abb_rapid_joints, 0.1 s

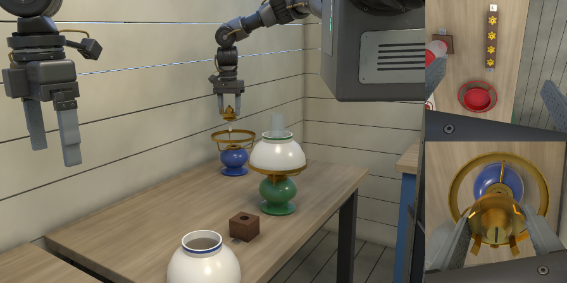R joints 103 71 -127 74 -67 11 -158, 432 -659 1012, 0 0 -100, 95 -32 0, 59. L joints 120 35 -128 106 -65 18 -148, 519 297 1143, 0 0 -100, -82 57 0, 110. Torso joints 880. Base. Camera 193 747 1279, 21 -94 -26, -98 -20 -5
T_ROB_R: MoveAbsJ [103.0,71.3,-127.2,73.9,-67.0,11.0,-158.0], vmax, fine, tool0;
T_ROB_R: g_MoveTo 59.1;
T_ROB_L: MoveAbsJ [119.9,35.0,-127.9,106.1,-64.7,17.8,-148.0], vmax, fine, tool0;
T_ROB_L: g_MoveTo 110.0;
Set_torso [879.9];
Set_base [0.0,0.0,0.0];

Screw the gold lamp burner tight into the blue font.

T_ROB_R: MoveAbsJ [99.1,71.0,-128.0,69.6,-63.2,12.5,-161.8], vmax, fine, tool0;
T_ROB_R: g_MoveTo 49.3;
T_ROB_L: MoveAbsJ [119.9,35.1,-128.0,106.0,-64.7,17.8,-148.1], vmax, fine, tool0;
Set_base [-0.1,0.0,0.0];
